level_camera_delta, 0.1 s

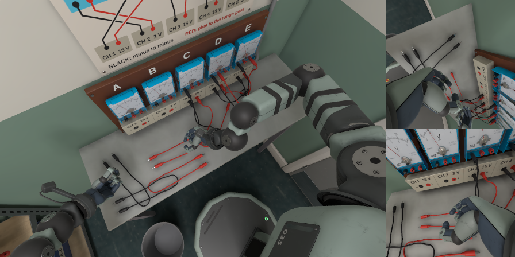R -35 652 203, -73 58 -37, -8 47 88, 12, tips 14 23 91, 14 57 92, 6 37 62, -9 34 55. L -230 595 112, 53 6 84, 7 -100 2, 12, tips 14 -22 90, 15 -56 92, 5 -37 62, -8 -33 55. Base. Camera 762, -1 93 38, 100 1 0

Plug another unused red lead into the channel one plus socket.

R481517483521483497501t499500500i500500500m500500499r500500499 L500501500500500500499t500500500i500499500m500500500r500500500 B500500500
